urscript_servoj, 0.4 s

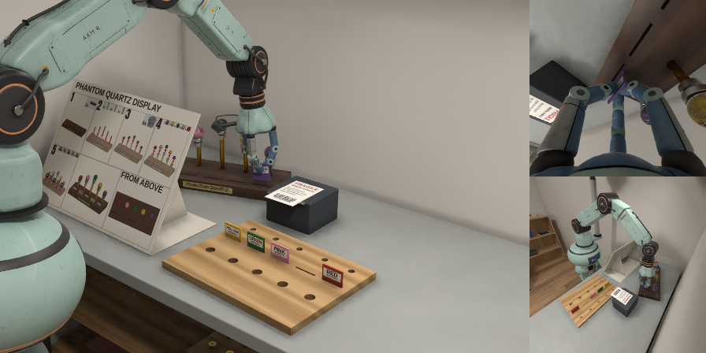R joints 0 52 73 -10 45 -13, 612 -33 75, 5 -13 -99, 94 34 1, 0, tips 0 -9 145, 5 4 144, -4 4 145. Torso joints 282. Base. Camera -584 -999 683, 72 58 -38, 63 -78 1
servoj([0.0013, 0.9014, 1.2776, -0.1794, 0.7872, -0.2197])
rq_move(255)
set_thumb([0.000, -0.009, 0.145])
set_index([0.005, 0.004, 0.144])
set_middle([-0.004, 0.004, 0.145])
set_torso([0.282])
set_base([0.000, 0.000, 0.0000])

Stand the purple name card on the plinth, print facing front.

servoj([-0.0189, 0.9039, 1.2928, -0.2588, 0.7696, -0.1792])
rq_move(185)
set_thumb([0.000, 0.019, 0.125])
set_index([-0.026, -0.016, 0.112])
set_middle([0.027, -0.016, 0.112])
